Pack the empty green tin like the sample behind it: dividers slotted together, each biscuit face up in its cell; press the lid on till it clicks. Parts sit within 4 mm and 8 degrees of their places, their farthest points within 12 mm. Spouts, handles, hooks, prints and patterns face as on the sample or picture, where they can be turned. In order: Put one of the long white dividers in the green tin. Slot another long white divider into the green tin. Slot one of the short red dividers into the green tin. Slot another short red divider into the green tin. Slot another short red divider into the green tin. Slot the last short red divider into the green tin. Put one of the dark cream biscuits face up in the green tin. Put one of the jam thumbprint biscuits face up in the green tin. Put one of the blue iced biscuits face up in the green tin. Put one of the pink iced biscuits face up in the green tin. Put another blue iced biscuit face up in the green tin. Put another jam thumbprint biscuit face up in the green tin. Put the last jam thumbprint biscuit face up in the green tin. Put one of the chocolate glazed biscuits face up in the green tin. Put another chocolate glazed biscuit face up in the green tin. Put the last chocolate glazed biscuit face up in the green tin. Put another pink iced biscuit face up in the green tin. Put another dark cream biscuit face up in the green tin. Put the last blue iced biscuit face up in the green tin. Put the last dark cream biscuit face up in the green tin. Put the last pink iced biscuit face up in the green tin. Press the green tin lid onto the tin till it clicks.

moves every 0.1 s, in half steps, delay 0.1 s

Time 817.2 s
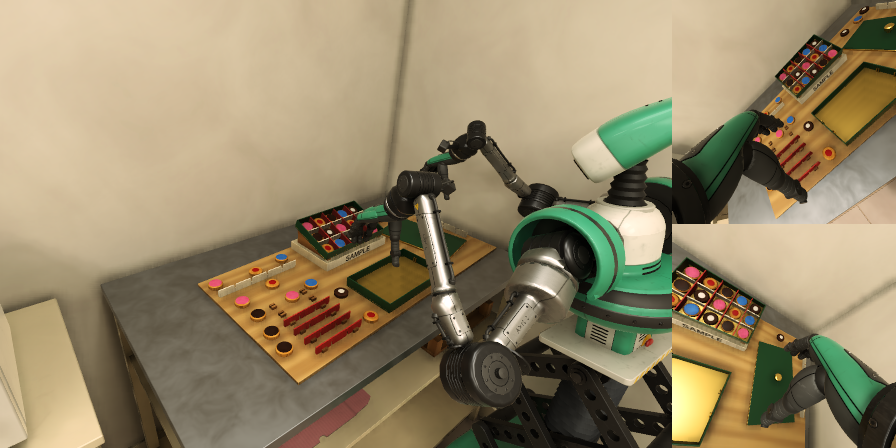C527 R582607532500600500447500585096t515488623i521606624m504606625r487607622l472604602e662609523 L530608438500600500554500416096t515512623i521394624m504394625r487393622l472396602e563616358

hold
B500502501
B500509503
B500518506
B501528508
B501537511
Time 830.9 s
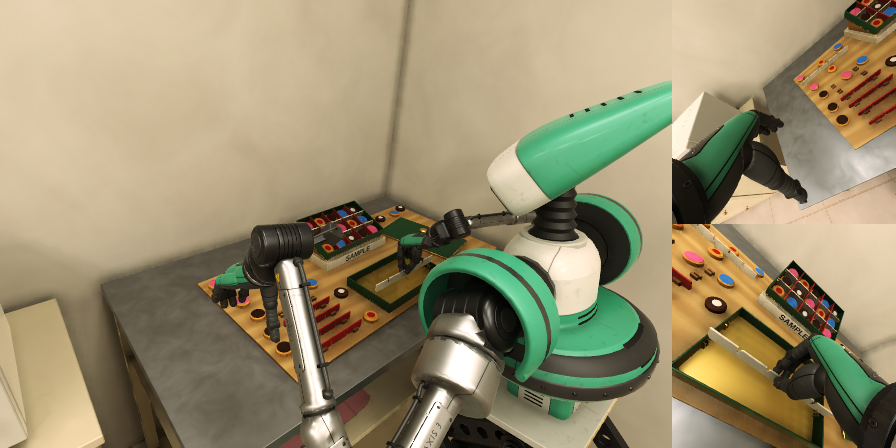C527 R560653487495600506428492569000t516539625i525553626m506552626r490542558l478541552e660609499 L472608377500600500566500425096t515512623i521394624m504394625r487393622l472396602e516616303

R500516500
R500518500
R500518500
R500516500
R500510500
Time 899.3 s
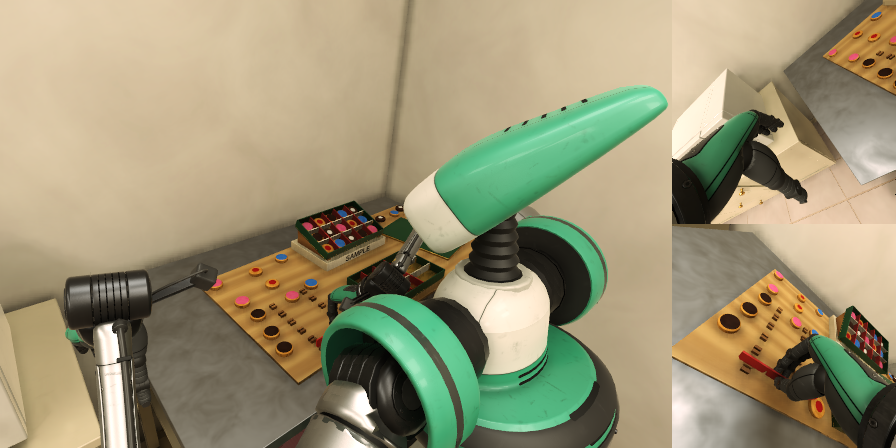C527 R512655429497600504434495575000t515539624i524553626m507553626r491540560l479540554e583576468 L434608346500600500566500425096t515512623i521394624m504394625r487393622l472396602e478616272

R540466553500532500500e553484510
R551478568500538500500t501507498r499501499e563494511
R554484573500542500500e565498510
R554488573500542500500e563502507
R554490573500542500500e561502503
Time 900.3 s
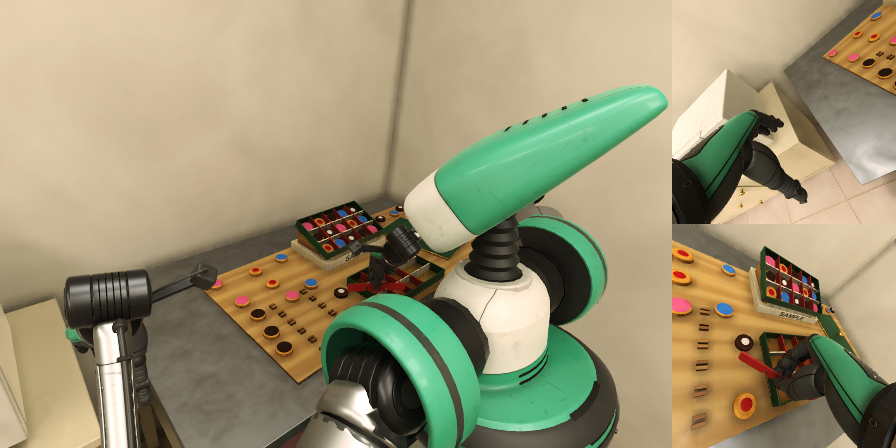C527 R538647463499600505496495600000t515539624i524553626m507553626r490541558l479541553e613575470 L434608346500600500566500425096t515512623i521394624m504394625r487393622l472396602e478616272

R554498573500540500500
R555498575500540500500
R555500575499542498500e536508492
R555502572501542497500e527506492
R554502573502542499500e526506493
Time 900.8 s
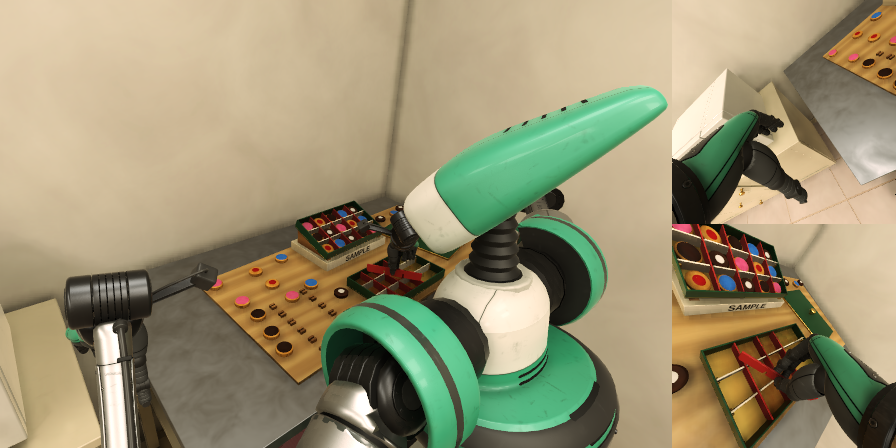C527 R552647482501600504532496595000t515539624i524553626m507553626r490541558l479541553e625578468 L434608346500600500566500425096t515512623i521394624m504394625r487393622l472396602e478616272

R554506573502540499500
R554506573500540500500
R554510573500540500500
R553514572500542500500
R545516562502536499500
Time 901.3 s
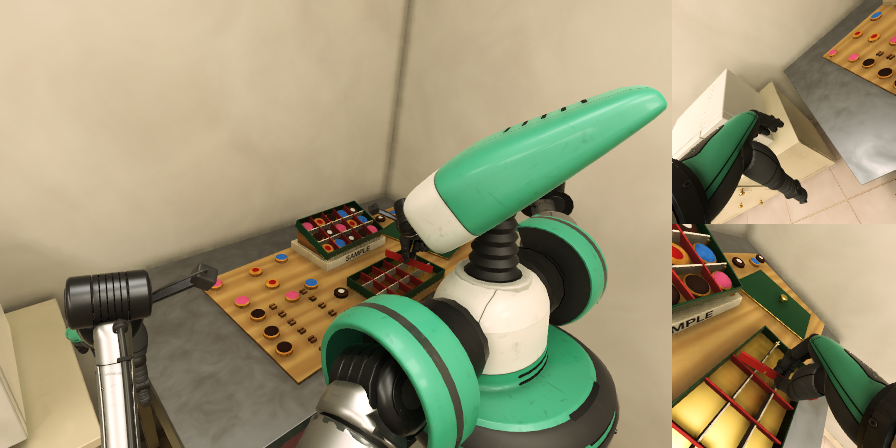C527 R566650500503600503563496578000t515539624i524553626m507553626r490541558l479541553e630582467 L434608346500600500566500425096t515512623i521394624m504394625r487393622l472396602e478616272

R531518545502526499500e496500502
R518516524502516499500
R507506510
hold
hold
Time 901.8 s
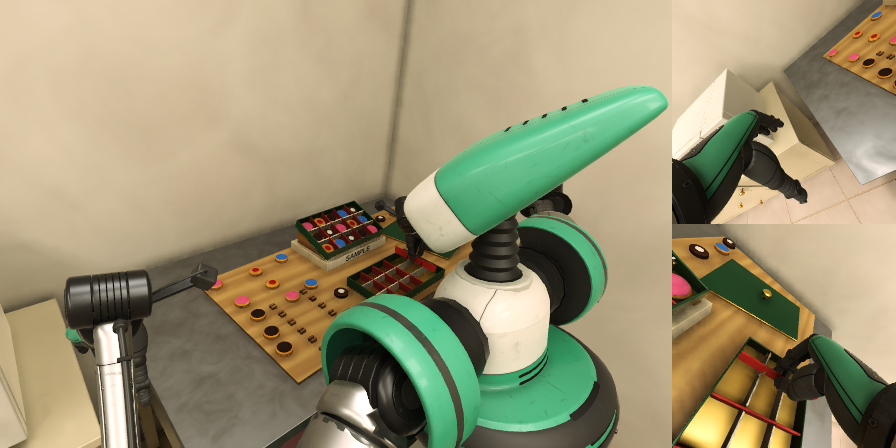C527 R570653506503600504573495569000t515539624i524553626m507553626r490541558l479541553e629582467 L434608346500600500566500425096t515512623i521394624m504394625r487393622l472396602e478616272

hold
hold
R497506499502500499500
R496514497503500496500
R498520496503500496500
R500522500
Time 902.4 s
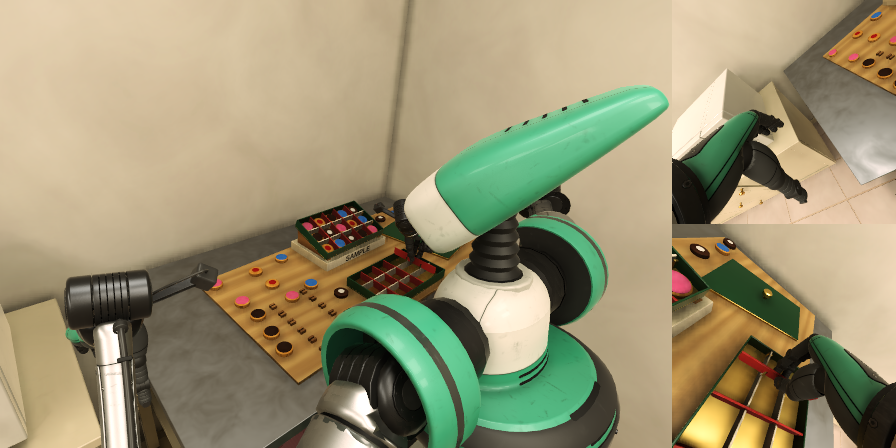C527 R570655506505600505572493569000t515539624i524553626m507553626r490541558l479541553e628583468 L434608346500600500566500425096t515512623i521394624m504394625r487393622l472396602e478616272

R500524500
R500524500
R500524500
R500520500
R500512500
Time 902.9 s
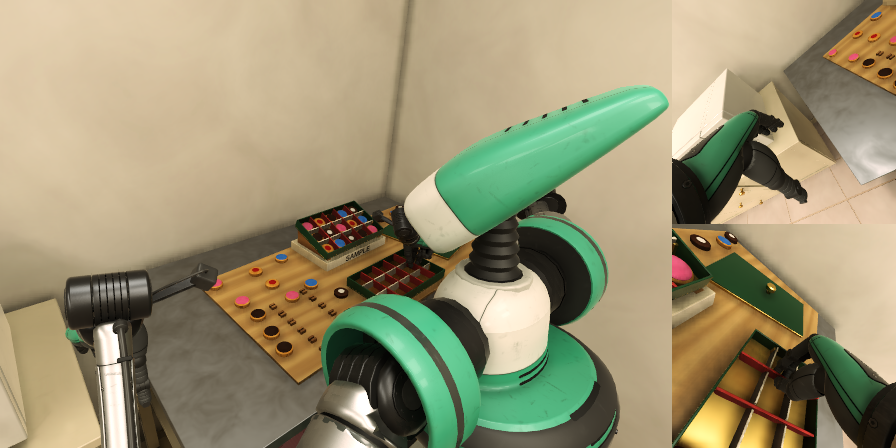C527 R570660506505600505572492569000t515539624i524553626m507553625r490541558l479541553e626584468 L434608346500600500566500425096t515512623i521394624m504394625r487393622l472396602e478616272

R502508499
hold
hold
hold
hold
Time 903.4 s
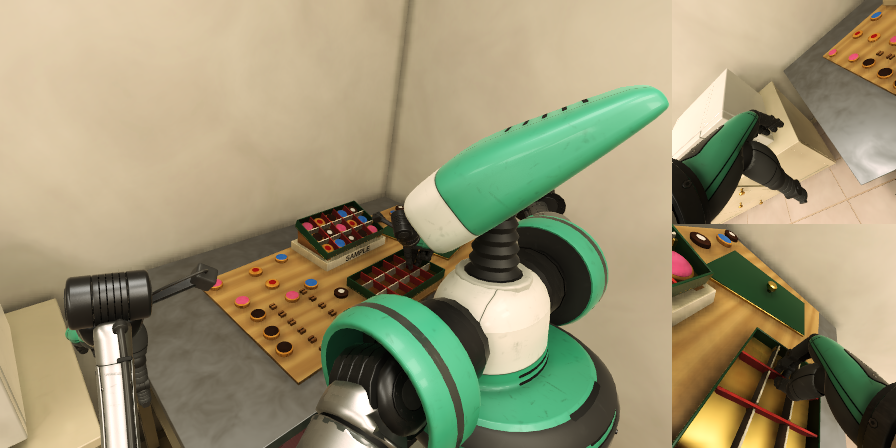C527 R570661506505600506572492569000t515538625i524553626m507553626r490541558l479541553e626585468 L434608346500600500566500425096t515512623i521394624m504394625r487393622l472396602e478616272

Rt501504499i500498499m499498499
Rt499500500i500499500m500499500
Rt500499500i500501500m500501500
Rt500498500i500502500m500502500
Rt500498500i500503500m500503500
Rt500497500i500503500m500503500
R500498500t500495500i500507500m500507500r500500502l500499502
Rt500496500r500500504l500500503
Rl500499503
